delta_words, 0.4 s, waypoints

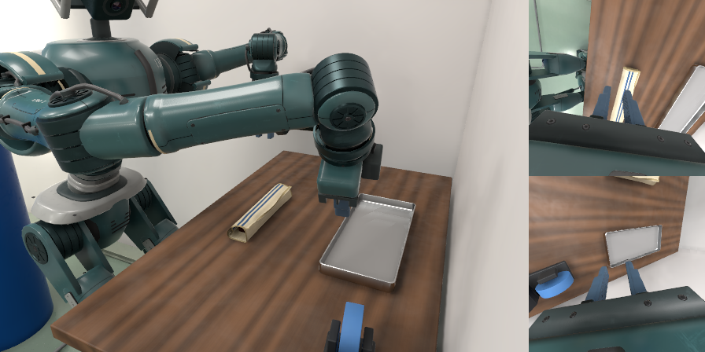R 118 248 500, 18 83 53, 26 -56 79, 32. L 1 283 941, 1 100 0, 90 -1 -44, 23. Base. Camera 460, 0 39 92, 100 0 0

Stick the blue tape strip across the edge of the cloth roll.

R near 1 L right 0 B503488500
